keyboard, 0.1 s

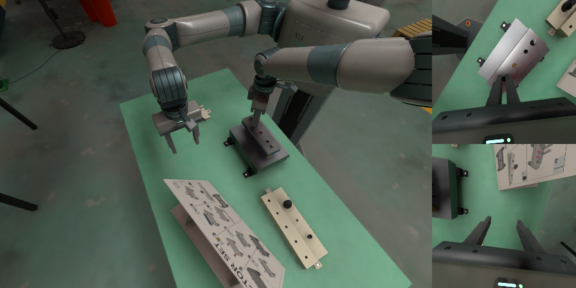R -112 557 352, 0 100 0, -90 0 -45, 72. L 148 594 479, 0 100 0, -29 0 -96, 10. Base. Camera 741, -1 84 54, 100 1 0

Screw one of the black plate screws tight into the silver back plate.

L> s1 e12 x10
